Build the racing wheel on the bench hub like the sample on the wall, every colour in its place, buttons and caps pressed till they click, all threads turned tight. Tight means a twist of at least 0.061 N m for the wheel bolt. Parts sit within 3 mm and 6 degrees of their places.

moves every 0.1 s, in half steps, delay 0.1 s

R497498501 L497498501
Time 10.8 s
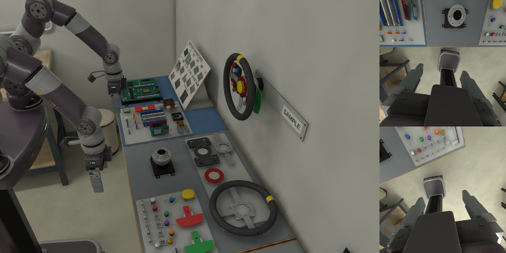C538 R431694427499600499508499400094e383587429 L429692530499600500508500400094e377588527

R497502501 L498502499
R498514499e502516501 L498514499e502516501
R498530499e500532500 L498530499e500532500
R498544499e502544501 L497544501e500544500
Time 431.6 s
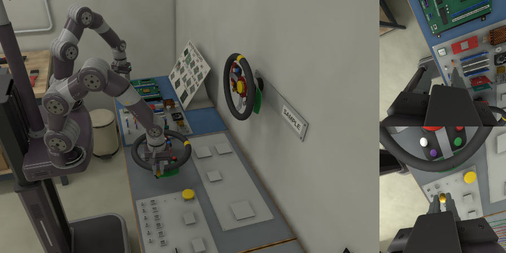C538 R472735482501600499600499505017e427625479 L416728634500600500597500474046e386619596

R462502634502512501500
R462506634502514501500
R464506634504514502500
R464506634504512502500
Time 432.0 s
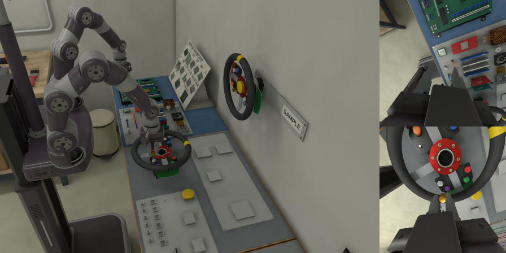C538 R465735509501600499600499495017e424625492 L416728634500600500597500474046e386619596

R465514622504512502500
R468526604504510502500
R477538577504508502500
R485544546
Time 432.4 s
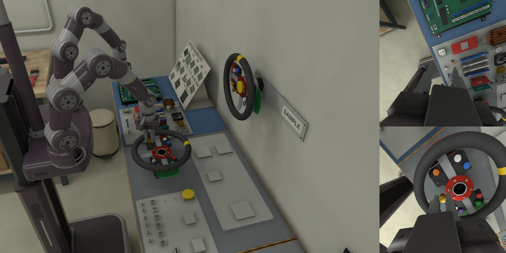C538 R460739529500600499599500489017e424628502 L416728634500600500597500474046e386619596

R493538523
R495526507
R498512499501502498500
hold
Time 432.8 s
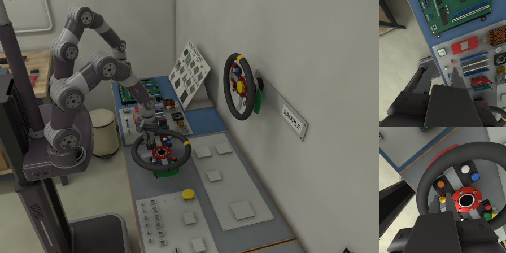C538 R459746534500600500599500487017e426633508 L416728634500600500597500474046e386619596

hold
hold
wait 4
R500500496
hold
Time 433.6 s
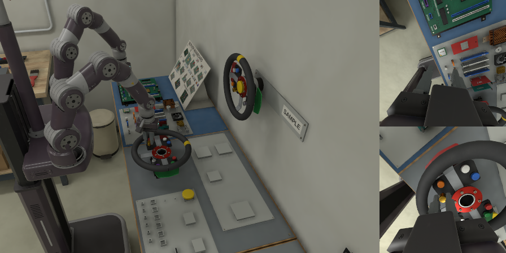C538 R459747534500600500599500487017e427634508 L416728634500600500597500474046e386619596

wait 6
R499500497
R499502497
R499506497
R499508497
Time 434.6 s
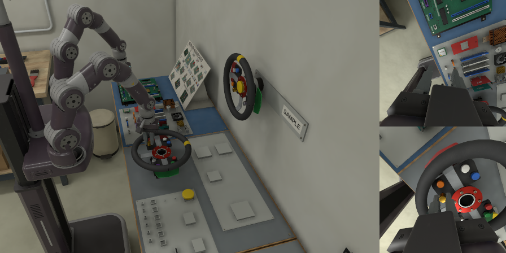C538 R459747534500600500599500487017e427634508 L416728634500600500597500474046e386619596

R499508497
hold
hold
hold
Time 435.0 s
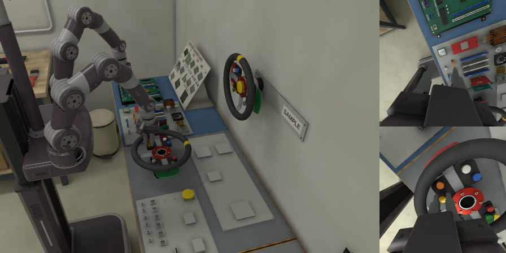C538 R459749534500600500599500487017e428635509 L416728634500600500597500474046e386619596

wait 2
R497506497
R497512497
R499514497
R500514496
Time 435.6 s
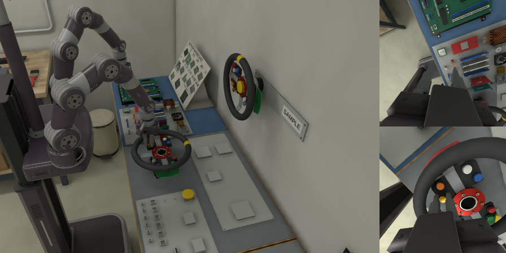C538 R459750534500600500599500487017e428636509 L416728634500600500597500474046e386619596

R500518496
R500522496
R500522496
R498518495
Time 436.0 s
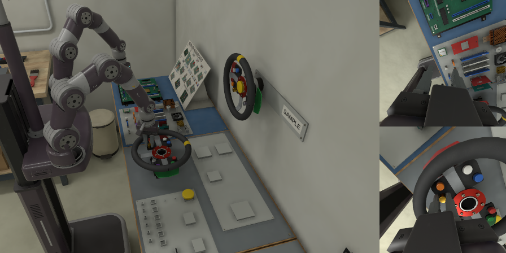C538 R459751534501600500599499487017e429636509 L415728634500600500597499474046e386619597

R498512495499498502500
R498504495
R498498495
R498494495
R498494495500500500500
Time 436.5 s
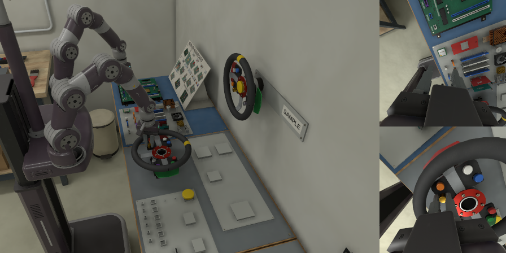C538 R459751534500600500599500487017e428636509 L416728634500600499597500474046e386620596

hold
hold
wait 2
R499498497500500500500
hold
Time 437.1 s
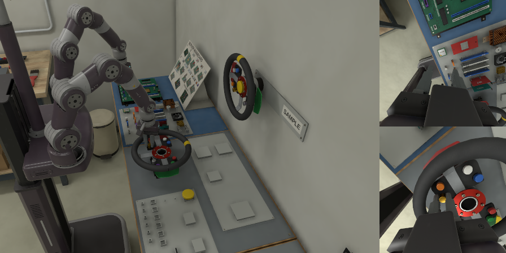C538 R459751534500600500599500487017e428636509 L416728634500600500597500474046e386619596

hold
hold
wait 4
R499498497500500500510
R499496497500500500507
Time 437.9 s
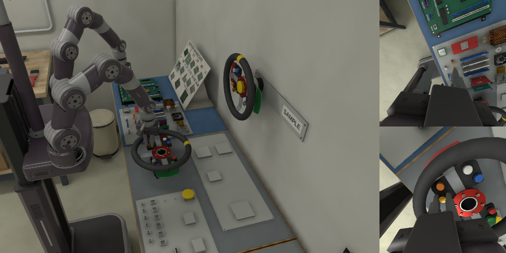C538 R459751534500600500599500487017e428636509 L416728634500600500597500474046e386619596

R500496496
hold
R497498497
hold
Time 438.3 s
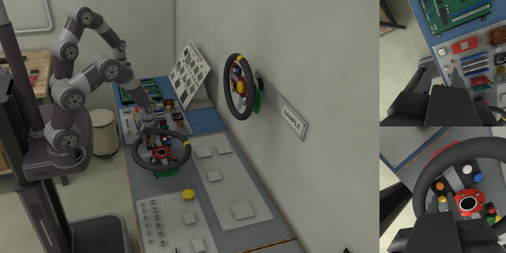C538 R459750534500600500599500487024e428636509 L416728634500600500597500474046e386619596

R499496497
R499486497
R502474494
R512458481500498500500
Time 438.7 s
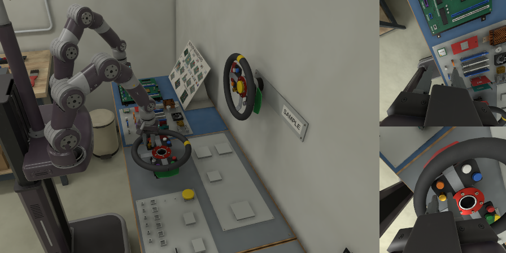C538 R459748534500600500599500487024e428635509 L416728634500600500597500474046e386619596

R526450463500496500500
R545456438500492500500
R562468417500490500500
R575480401500488500500
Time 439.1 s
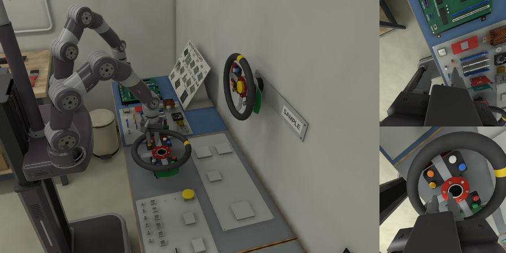C538 R468739522500600501600500492024e428630499 L416728634500600499597500474046e386619596

R580490395498488499500
R582496391498486499500
R581498393499486497500
R579504392499486497500
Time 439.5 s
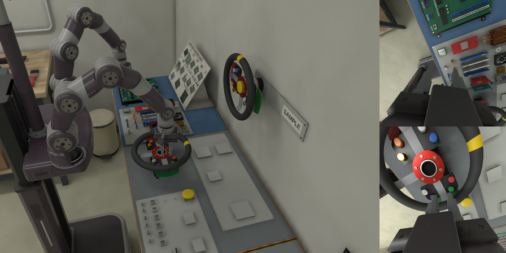C538 R485738501499600501600501502024e437632488 L416728634500600500597500474046e386619596

R577518396499486497500
R570542408499486497500
R558566422497488497500
R543586442497490497500
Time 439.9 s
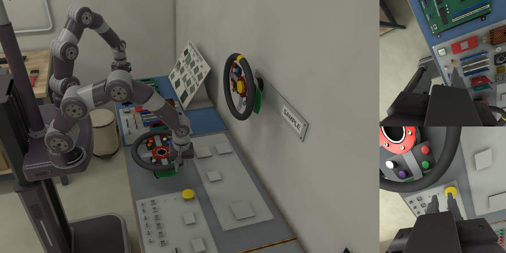C538 R498744483499600501599501511024e445638481 L416728634500600500597500474046e386619596

R527592459499490497500
R514580476
R506560490
R502538496499498497500
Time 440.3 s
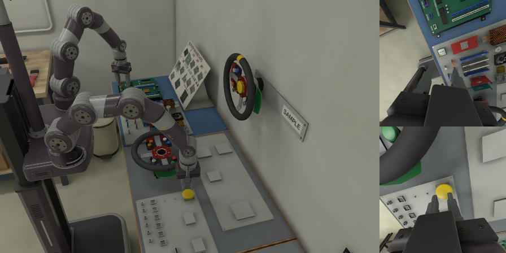C538 R503762476499600501599500516024e456654476 L416728634500600500597500474046e386619596

R498520499
hold
hold
hold
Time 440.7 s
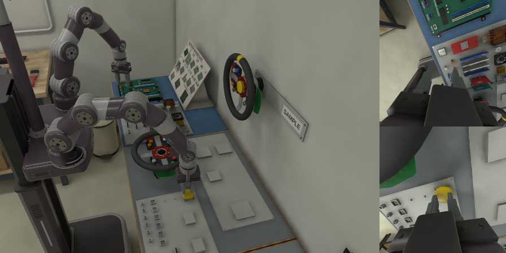C538 R503765476500600500599500517024e456656476 L416728634500600500597500474046e386619596

hold
hold
hold
hold
hold
hold
R497498501
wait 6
R498498499500500500540
R498498499500500500540
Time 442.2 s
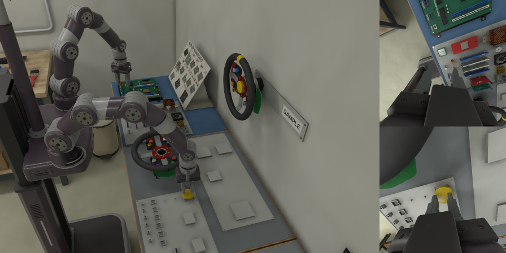C538 R503765476500600500599500517024e456656476 L416728634500600500597500474046e386619596

R500498500500500500528
hold
R499500497
R501506498
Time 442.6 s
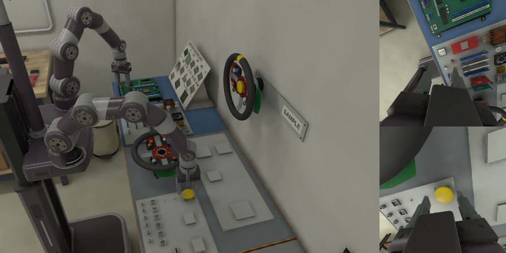C538 R503765476500600500599500517066e456656476 L416728634500600500597500474046e386619596

R503512497
R501518498
R499518497
R498512499
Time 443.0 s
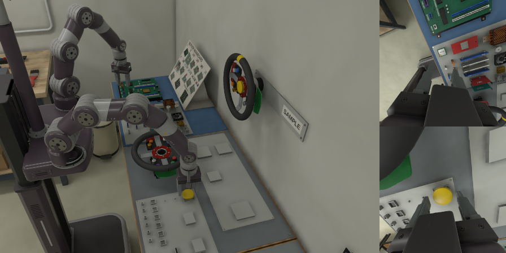C538 R504768476500600500599500517066e458659476 L416728634500600500597500474046e386619596

hold
R498500499
hold
hold
hold
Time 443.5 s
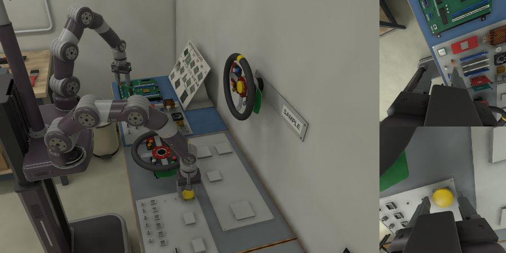C538 R504769476500600500599500517066e458660476 L416728634500600500597500474046e386619596

hold
R498498499500500500460
R498498499500500500460
R498498499500500500460
R498498499500500500490
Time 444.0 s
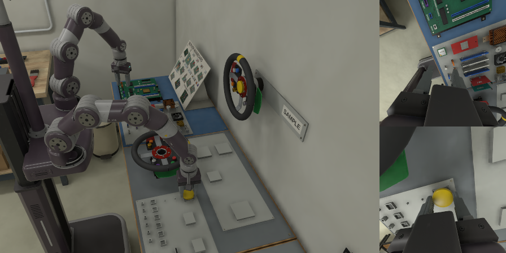C538 R504769476500600500599500517049e458660476 L416728634500600500597500474046e386619596

R498494499500500500490
R498484499500500500490
R497462501
R497438501
R495414507
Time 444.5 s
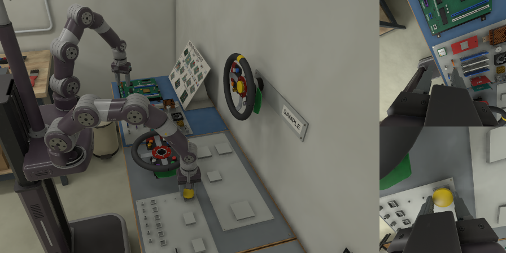C538 R504766476500600500599500517049e457657476 L416728634500600500597500474046e386619596

R490394513
R480392528499498502500
R468402547499496502500
R456426566499494502500
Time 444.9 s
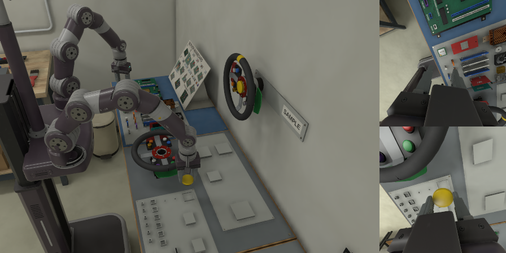C538 R501743480500600500598500518049e447640479 L416728634500600500597500474046e386619596

R446452584502494501500
R437478595502494501500
R433496600501494503500
R431506604501494503500
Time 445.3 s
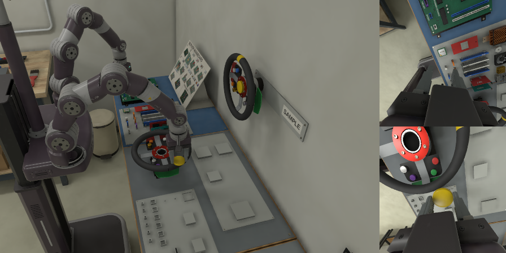C538 R490735497501600499598499522049e438632488 L416728634500600500597500474046e386619596

R431508604502494501500
R436514593502494501500
R447526577
R460536555
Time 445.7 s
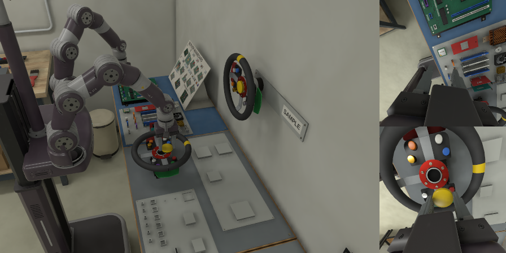C538 R479737516501600499597500525049e433631496 L416728634500600500597500474046e386619596

R478540532502498501500
R488536513
R495522502
R498510499
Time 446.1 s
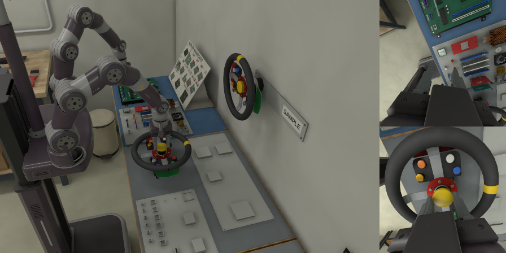C538 R474745524500600499596500527049e434636502 L416728634500600500597500474046e386619596

R499502497
hold
hold
hold
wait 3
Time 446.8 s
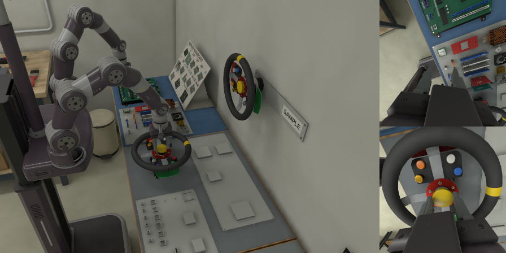C538 R474746524500600500596500527049e434636502 L416728634500600500597500474046e386619596

hold
R497500497
hold
R497502497
R497504497
R499508497
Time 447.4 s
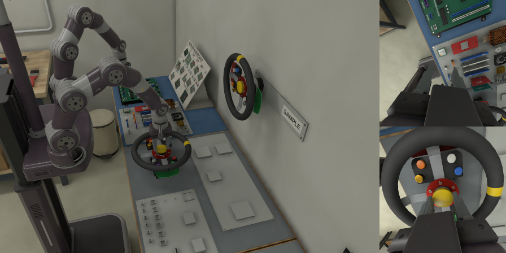C538 R473747523500600500596500527049e435636502 L416728634500600500597500474046e386619596

R499508497
R499510497
R497510497
hold
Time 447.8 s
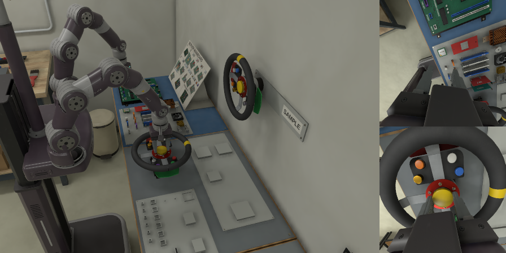C538 R473749523500600500596500527049e435637503 L416728634500600500597500474046e386619596

hold
hold
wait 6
R498498495500500500510
hold
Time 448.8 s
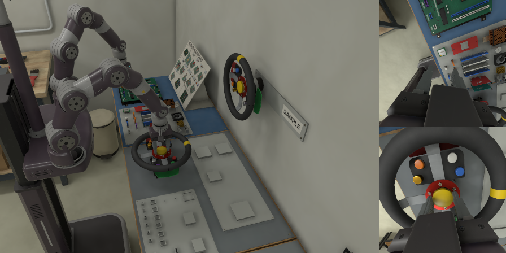C538 R473749523500600500596500527049e436638503 L416728634500600500597500474046e386619596

hold
hold
R499498497
hold
